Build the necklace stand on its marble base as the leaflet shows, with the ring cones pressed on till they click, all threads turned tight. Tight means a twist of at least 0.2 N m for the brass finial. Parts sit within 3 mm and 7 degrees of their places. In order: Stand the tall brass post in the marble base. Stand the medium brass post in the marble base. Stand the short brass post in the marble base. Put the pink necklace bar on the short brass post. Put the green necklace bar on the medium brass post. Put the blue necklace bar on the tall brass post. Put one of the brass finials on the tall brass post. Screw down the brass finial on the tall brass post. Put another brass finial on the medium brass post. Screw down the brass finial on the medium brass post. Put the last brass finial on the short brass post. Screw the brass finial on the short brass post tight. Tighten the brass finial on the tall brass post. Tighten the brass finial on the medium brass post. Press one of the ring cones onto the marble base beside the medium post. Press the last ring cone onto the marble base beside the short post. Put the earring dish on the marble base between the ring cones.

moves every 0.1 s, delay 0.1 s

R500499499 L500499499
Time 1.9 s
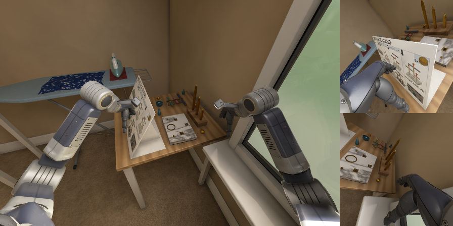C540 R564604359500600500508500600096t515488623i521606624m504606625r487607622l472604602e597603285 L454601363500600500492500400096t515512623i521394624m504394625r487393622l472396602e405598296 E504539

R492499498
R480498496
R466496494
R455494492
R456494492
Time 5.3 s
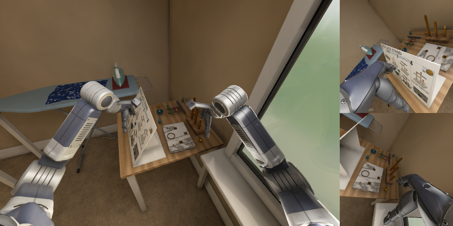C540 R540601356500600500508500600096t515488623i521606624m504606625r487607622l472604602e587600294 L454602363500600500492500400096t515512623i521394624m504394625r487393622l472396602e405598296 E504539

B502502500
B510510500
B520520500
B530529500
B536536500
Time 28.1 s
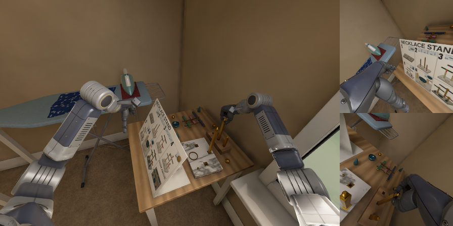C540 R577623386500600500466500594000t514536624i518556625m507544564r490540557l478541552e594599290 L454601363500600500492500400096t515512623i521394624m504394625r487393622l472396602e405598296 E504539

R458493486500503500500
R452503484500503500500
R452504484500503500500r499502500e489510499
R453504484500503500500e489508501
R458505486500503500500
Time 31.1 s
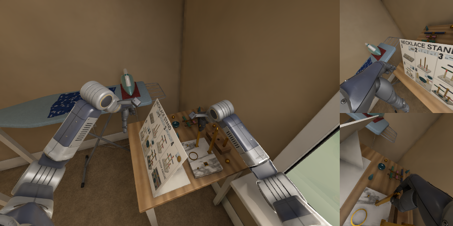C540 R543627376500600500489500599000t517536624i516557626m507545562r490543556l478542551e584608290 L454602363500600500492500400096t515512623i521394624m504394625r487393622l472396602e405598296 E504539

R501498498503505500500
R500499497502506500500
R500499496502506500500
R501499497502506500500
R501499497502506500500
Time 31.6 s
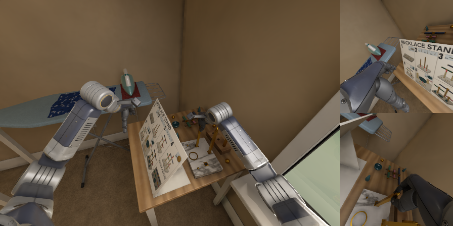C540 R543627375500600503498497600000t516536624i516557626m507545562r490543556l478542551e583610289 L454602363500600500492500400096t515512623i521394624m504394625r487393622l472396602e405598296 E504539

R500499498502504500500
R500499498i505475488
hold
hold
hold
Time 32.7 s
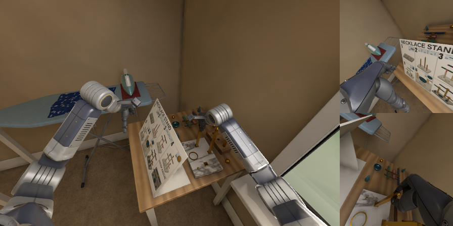C540 R543626375500600505495495600000t516536624i516557625m507545562r490543556l478542551e584611287 L454602363500600500492500400096t515512623i521394624m504394625r487393622l472396602e405598296 E504539

R500500500500486500500
R500499500501487501500
R500499500501490501500
R500499499500495500500
R500499499500498500500t500522491
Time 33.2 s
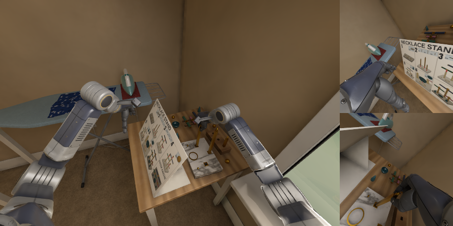C540 R543627376499600506471494596000t516536624i516557625m507545562r490543556l478542551e587610286 L454602363500600500492500400096t515512623i521394624m504394625r487393622l472396602e405598296 E504539

R500499499
hold
hold
hold
R500499499500501500500
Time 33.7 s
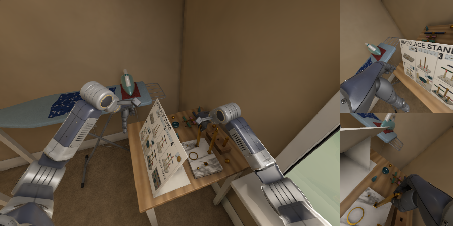C540 R543627376499600506470494595000t513536624i516557625m507545562r490543556l478542551e587610286 L454602363500600500492500400096t515512623i521394624m504394625r487393622l472396602e405598296 E504539

R500499499500502500500t505522491
R500499498500503500500
R499499498500503500500
R499499498500503500500
hold
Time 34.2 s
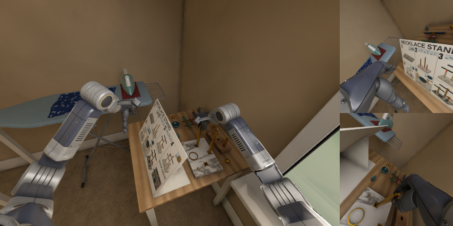C540 R543627376499600506473494596000t513536624i516557625m507545562r490543556l478542551e586610287 L454602363500600500492500400096t515512623i521394624m504394625r487393622l472396602e405598296 E504539

R500500499500502500500
hold
hold
R500499499
hold
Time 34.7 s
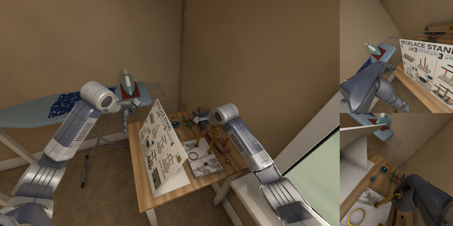C540 R542627376499600505476494597000t513536624i516557625m507545562r490543556l478542551e586610287 L454602363500600500492500400096t515512623i521394624m504394625r487393622l472396602e405598296 E504539

hold
hold
R500499499500502500500t506522491
R499499499500505500500
R499499499500506500500
R499499499500506500500
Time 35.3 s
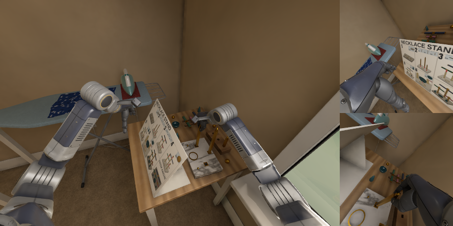C540 R542627376499600505481494598000t515536624i516556625m507545562r490543556l478542551e585610287 L454602363500600500492500400096t515512623i521394624m504394625r487393622l472396602e405598296 E504539

R499499499500506500500
R500499499500505500500
R500499499500503500500
R500499499500502500500
hold
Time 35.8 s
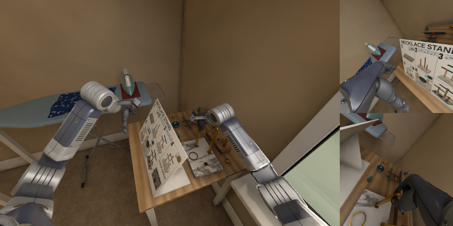C540 R542627376500600505489495599000t515536624i516556625m507545562r490543556l478542551e584610287 L454602363500600500492500400096t515512623i521394624m504394625r487393622l472396602e405598296 E504539

hold
hold
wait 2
R501499499501498500500
R501499498501496500500
R501500498500495500500
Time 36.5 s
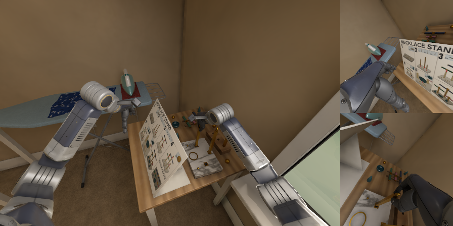C540 R542627376500600506489494599000t515536624i516556625m507545562r490543556l478542551e584610287 L454602363500600500492500400096t515512623i521394624m504394625r487393622l472396602e405598296 E504539

R501500498500494500500e505497500
R502499499500494500500
R502499498500495500500
R501499498500497500500
R500499499500498500500
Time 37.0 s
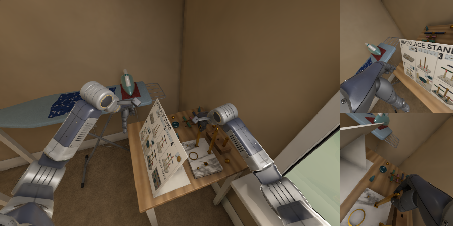C540 R543627376499600506479494598000t516536624i516556625m507545562r490543556l478542551e586610287 L454602363500600500492500400096t515512623i521394624m504394625r487393622l472396602e405598296 E504539

hold
hold
hold
hold
hold
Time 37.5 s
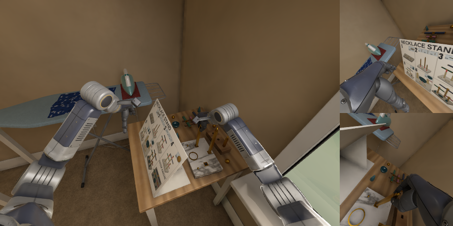C540 R543627376499600505477495597000t516536624i516556625m507545562r490543556l478542551e586610287 L454602363500600500492500400096t515512623i521394624m504394625r487393622l472396602e405598296 E504539

R501501498
R500504498
R500505498
R500505499
R501506499
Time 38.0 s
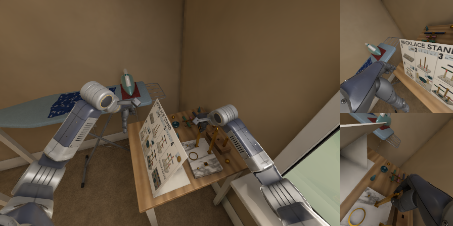C540 R543629375499600505477494597000t516536624i516556625m507545562r490543556l478542551e586611286 L454602363500600500492500400096t515512623i521394624m504394625r487393622l472396602e405598296 E504539

R501508499
R501508499
R501507499
R501504498t503523491
R501501498
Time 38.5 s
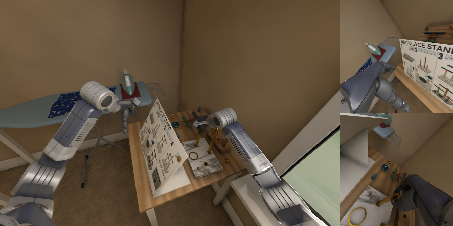C540 R543633376499600505477495597000t516536624i516556625m507545562r490543556l478542551e586612284 L454602363500600500492500400096t515512623i521394624m504394625r487393622l472396602e405598296 E504539

hold
hold
Rt501512496i502487495
Rt500501500i500500501
Rt500499500i500501500
R500500499t501497500i500502500
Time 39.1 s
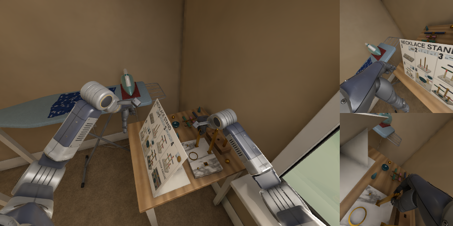C540 R543633375499600506477494597002t515534624i516558626m507545562r490543556l478542551e586613284 L454602363500600500492500400096t515512623i521394624m504394625r487393622l472396602e405598296 E504539

Rt501497500i500503499
Rt500494500i499507499m500500502r500499502l500499501
Rt499496500m500499507r500497503l501497503
Rm500499505r500498506l500499504
Rm499499507r500499504l500499503
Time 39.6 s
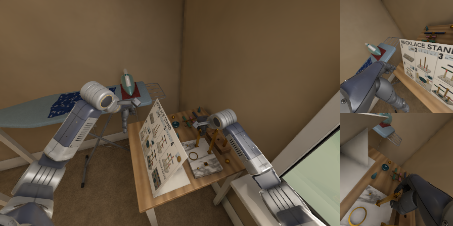C540 R543633375499600505477495597011t515528624i515565625m507544567r490540558l478540553e586613284 L454602363500600500492500400096t515512623i521394624m504394625r487393622l472396602e405598296 E504539

Rm499500505l500501504
Rm500500505r500500502
Rr500500502
Rr500500502l500500501
Rr500500502
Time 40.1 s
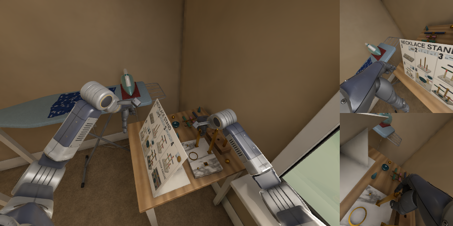C540 R543633375499600505477495597011t515528624i515566625m507543573r490540563l478541558e586613284 L454602363500600500492500400096t515512623i521394624m504394625r487393622l472396602e405598296 E504539

Rr500500502
R500492499r500500502l501499501
R500480499
R502467499
R506455499l500500501e508478516
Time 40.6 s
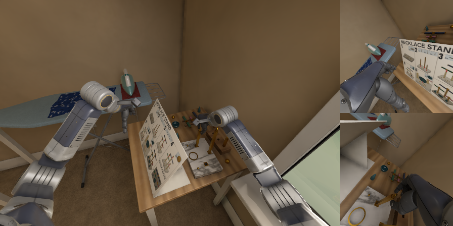C540 R543628375499600505477494597012t515528624i515566625m507543574r490540566l479539559e586611285 L454602363500600500492500400096t515512623i521394624m504394625r487393622l472396602e405598296 E504539

R516454498499499500500t500497500i500502500
R531461498499497500500
R543481498498496500500
R548504497498496500500
R547523497498496500500
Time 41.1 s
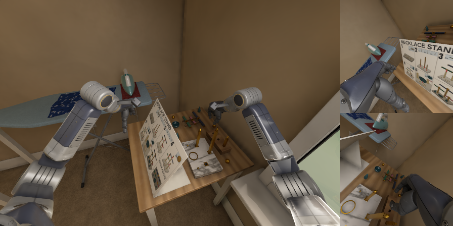C540 R558611375499600504473496596015t515525624i515568625m507543574r490540566l478540560e593602289 L454602363500600500492500400096t515512623i521394624m504394625r487393622l472396602e405598296 E504539

R542534497498496499500
R538539497499497499500e508511481
R537539497499497500500
R531534498499498500500
R519528498
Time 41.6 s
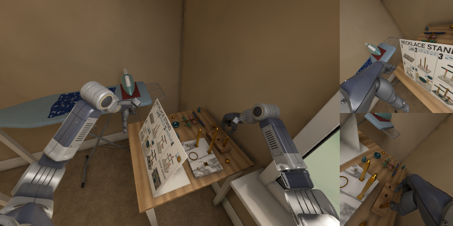C540 R580630374499600500467500594015t515525624i515568625m507543574r490540566l478540560e598607279 L454602363500600500492500400096t515512623i521394624m504394625r487393622l472396602e405598296 E504539

R508518499500499499500
R503508499
R500501499
hold
R500499499
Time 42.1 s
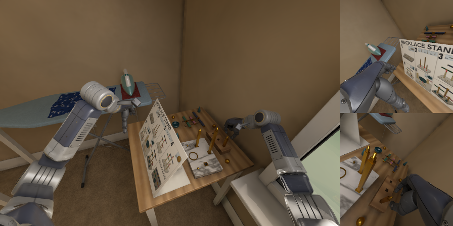C540 R584637374500600500466500594015t515525624i515568625m507543574r490540566l478540560e597610277 L454602363500600500492500400096t515512623i521394624m504394625r487393622l472396602e405598296 E504539

R500500499
hold
hold
hold
R500509499
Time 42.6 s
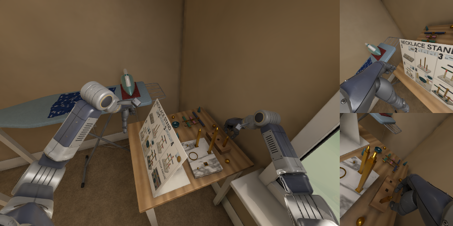C540 R584637374500600500466500594015t515525624i515568625m507543574r490540566l478540560e597610277 L454602363500600500492500400096t515512623i521394624m504394625r487393622l472396602e405598296 E504539

R500520499
R500525499
R500521499
R500512498
hold
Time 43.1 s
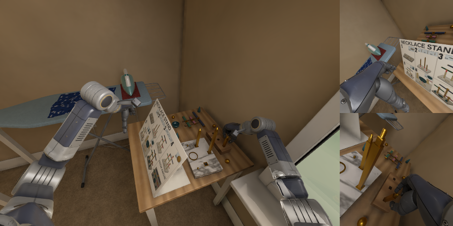C540 R584647374500600500466500594015t515525624i515568625m507543574r490540566l478540560e595613275 L454602363500600500492500400096t515512623i521394624m504394625r487393622l472396602e405598296 E504539

R500500499
Rt501504500i500497500
Rt501505500i500496500
Rt500505500
Rt500504500i500496500
Rt500504500i500496500
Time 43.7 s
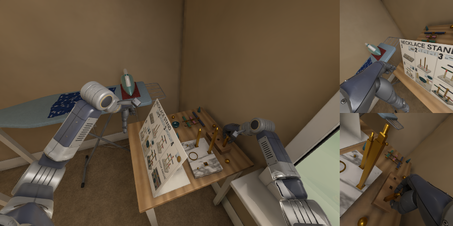C540 R584648374500600500466500594009t515530624i515565625m507543574r490540566l478540560e595614275 L454602363500600500492500400096t515512623i521394624m504394625r487393622l472396602e405598296 E504539

Rt500504500i500496500
Rt500504500i501496500
Rt500504500i501496500
Rt500504500i501496500
Rt501508497i501492497r500500499l501500499
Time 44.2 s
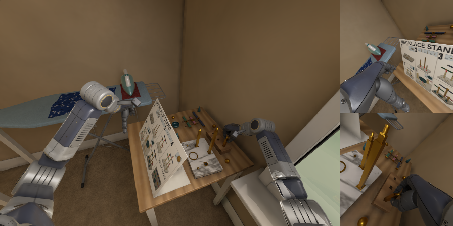C540 R584647374500600500466500594002t515535625i516560626m507543574r490540566l478540560e595614275 L454602363500600500492500400096t515512623i521394624m504394625r487393622l472396602e405598296 E504539

Rt502517493i503483493m500500497r500500497l501500497
Rt503524489i504477489
Rm500500497r500500497l501500497
Ri503477489m500500497r500500497
Ri504477490m500500497r500500497l500500498
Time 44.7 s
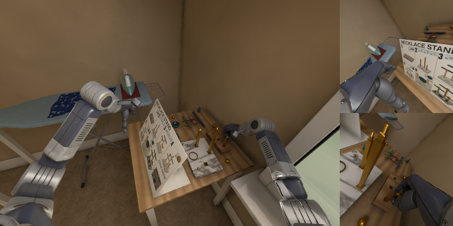C540 R584648374500600500466500594000t516537624i516558625m507544571r490540563l479540557e595614274 L454602363500600500492500400096t515512623i521394624m504394625r487393622l472396602e405598296 E504539

Rm500500497r500500497l500500498
hold
R500497499m500500497r500501497l500501498
R500488499
R500476498t503522491m500500497l500501498
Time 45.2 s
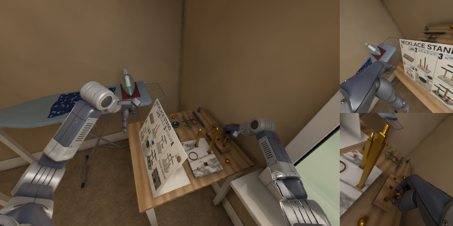C540 R584647373500600500466500594000t515537623i517558625m507544566r490540559l479540553e595614274 L454602363500600500492500400096t515512623i521394624m504394625r487393622l472396602e405598296 E504539

R500465493
R499461486500501500500i503477489m500501498r500501499l500501499e511492499
R496474471500502500500e509504485
R491492457499502500500
R480502456499502501500t504523491r499501499
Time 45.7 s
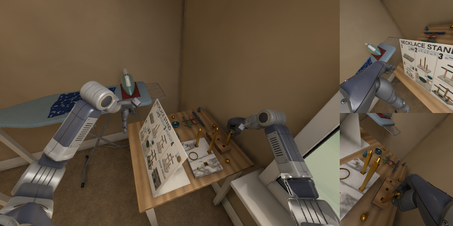C540 R583632367500600501467500594000t515537624i516558625m507544563r490541557l478542551e599612272 L454602363500600500492500400096t515512623i521394624m504394625r487393622l472396602e405598296 E504539

R469505462500503500500
R458506472
R453506480499502500500
R452505485499502500500
R456505488500502500500e487507500
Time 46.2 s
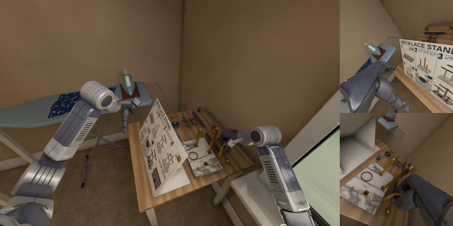C540 R565634350500600500472500596000t515537624i516558625m507545563r490542556l478542551e591623261 L454601363500600500492500400096t515512623i521394624m504394625r487393622l472396602e405598296 E504539

R469508491
R483510494
R492508497499500501500
R497503499
hold
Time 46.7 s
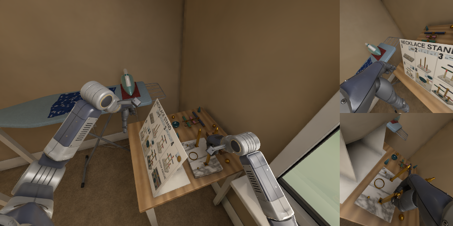C540 R551638346500600500473500596000t515537624i516558625m507545563r490542556l478542551e586627260 L454602363500600500492500400096t515512623i521394624m504394625r487393622l472396602e405598296 E504539

R500500499
hold
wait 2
R500501499501501500500
R500502499501502500500
R500502499500502500500
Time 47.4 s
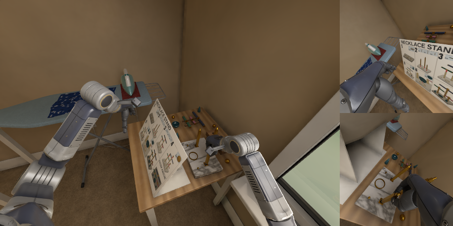C540 R550639346500600500474500597000t515537624i516558625m507545563r490542556l478542551e585627260 L454602363500600500492500400096t515512623i521394624m504394625r487393622l472396602e405598296 E504539

R500502500500502500500
R500502500500502500500
R500502499
hold
hold
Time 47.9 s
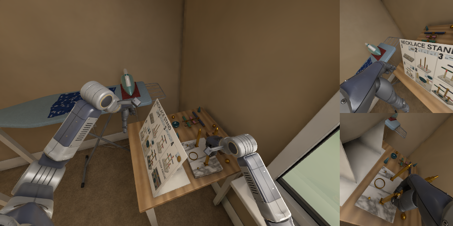C540 R551641346500600500477500597000t515537624i516558625m507545563r490542556l478542551e584628259 L454602363500600500492500400096t515512623i521394624m504394625r487393622l472396602e405598296 E504539

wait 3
R500502499
R500504499
R500505499
R500505499
R500507499
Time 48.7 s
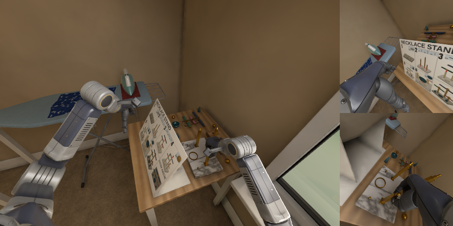C540 R550643346500600500477500597000t515537624i516558625m507545563r490542556l478542551e583628258 L454602363500600500492500400096t515512623i521394624m504394625r487393622l472396602e405598296 E504539

R501508498
R502508497
R502507497
R501504498
hold
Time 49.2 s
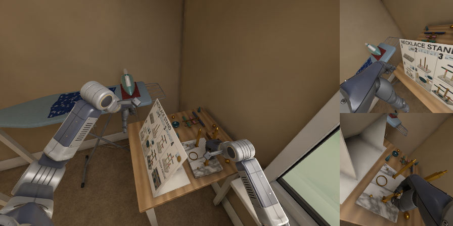C540 R551647345500600500477500597000t515537624i516558625m507545563r490542556l478542551e581630255 L454602363500600500492500400096t515512623i521394624m504394625r487393622l472396602e405598296 E504539

hold
Rt503518493i503483493r500501500
Rt501506498i501494498
Rt500499500i500501500r500499500
Rt500498500i500502500r500499500
Rt500497500i500503500
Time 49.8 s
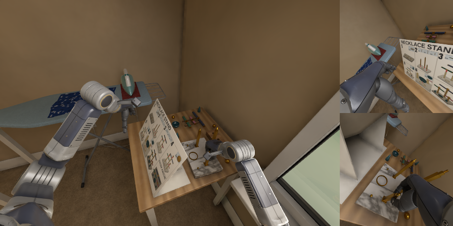C540 R551647345500600500477500597002t515535624i516559625m507545563r490542556l478542551e581630255 L454602363500600500492500400096t515512623i521394624m504394625r487393622l472396602e405598296 E504539

Rt500496500i499503500
Rt500495500i499505500m500499505r500500503l501498502
Rt500496500i500503500m500499504r500499504l500499503
Ri500502500m500499508r500499507l500498506
hold
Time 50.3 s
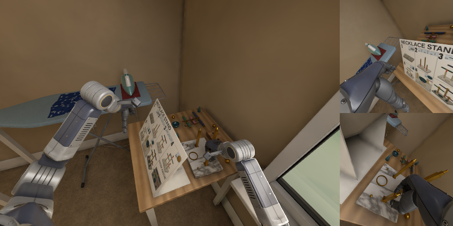C540 R551647345500600500477500597010t515529624i515565625m507543567r490541560l478540554e581630255 L454602363500600500492500400096t515512623i521394624m504394625r487393622l472396602e405598296 E504539

Rm499501504r500500504l500500503
Rm499500502r500500502l501500502
Rm500500502r500500502
Rm500500502
Rl500500501
R500498499 L498499499
R500488499 L488496500
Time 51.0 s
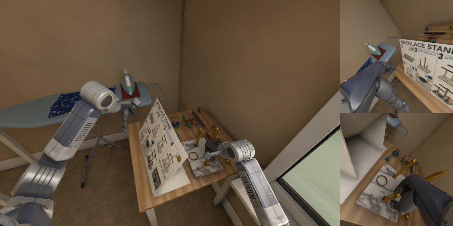C540 R551647345500600500477500597011t515529624i515565625m506543574r490540566l478539559e581630255 L454602363500600500492500400096t515512623i521394624m504394625r487393622l472396602e405598296 E504539

R500476499m500500501 L476492500
R500464499 L464488501
R500457499e518482527 L455486501
R500461499e517482525 L451485502
R500471499 L453485502
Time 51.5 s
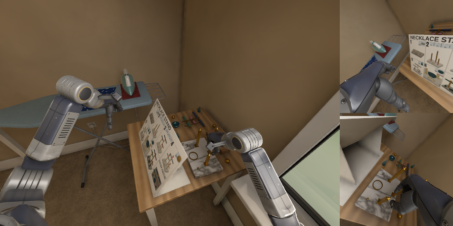C540 R551631345500600500477500597011t515529624i515565625m506543574r490540566l478539560e587625263 L437597364500600500492500400096t515512623i521394624m504394625r487393622l472396602e400597292 E504539

R501485499 L461487501
R501495499 L472491500e490492493
L485495500
hold
L501499499
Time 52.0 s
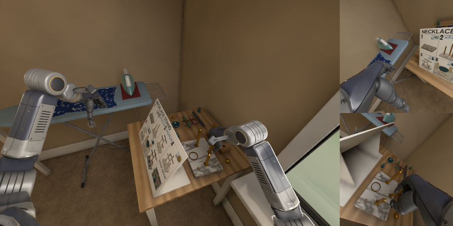C540 R551625345500600500477500597011t515529624i515565625m506543574r490540566l478539560e590621268 L421592365500600500492500400096t515512623i521394624m504394625r487393622l472396602e394593287 E504539

hold
hold
hold
L501499498
hold
L501499498
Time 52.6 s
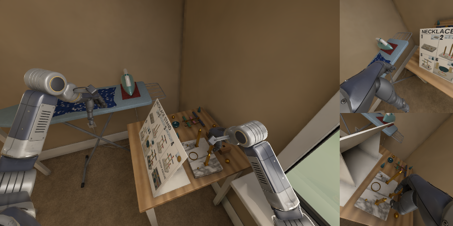C540 R551625345500600500477500597011t515529624i515565625m506543574r490540566l478539560e590622268 L421592365500600500492500400096t515512623i521394624m504394625r487393622l472396602e394593287 E504539

hold
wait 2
Le495494497
Le484481490
Le479473486
Le479469485
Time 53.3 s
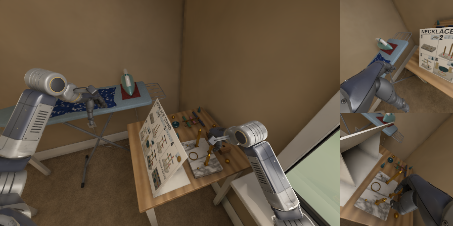C540 R551625345500600500477500597011t515529624i515565625m506543574r490540566l478539560e589622268 L421592365500600500492500400096t515512623i521394624m504394625r487393622l472396602e391589285 E504539

Le481465485
Le483463484
Le487461486
Le490459487
Le493459487
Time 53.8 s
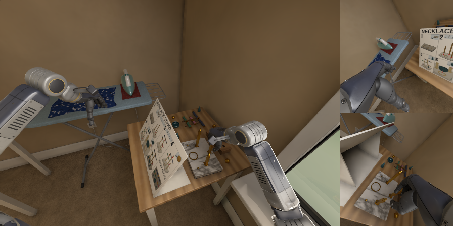C540 R551625345500600500477500597011t515529624i515565625m506543574r490540566l478539560e590621268 L421592365500600500492500400096t515512623i521394624m504394625r487393622l472396602e381570277 E504539

Le497459489
Le500459490
hold
hold
hold
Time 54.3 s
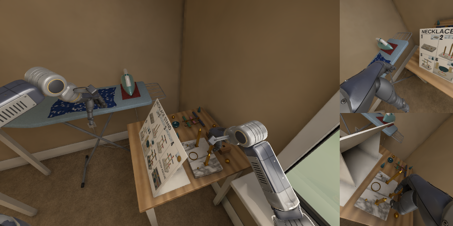C540 R551625345500600500477500597011t515529624i515565625m506543574r490540566l478539560e589622268 L421592365500600500492500400096t515512623i521394624m504394625r487393622l472396602e379550271 E504539

hold
hold
B499501498
B497507491
B494516479
B490527465
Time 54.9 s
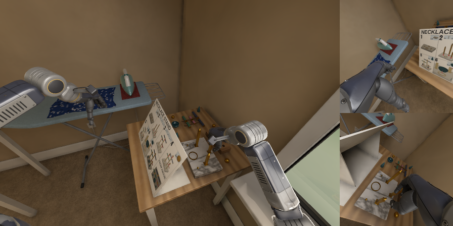C540 R551625345500600500477500597011t515529624i515565625m506543574r490540566l478539560e589621268 L421592365500600500492500400096t515512623i521394624m504394625r487393622l472396602e378550271 E504539

B487535454
B484543445
B482549437
B481554430
B481557425
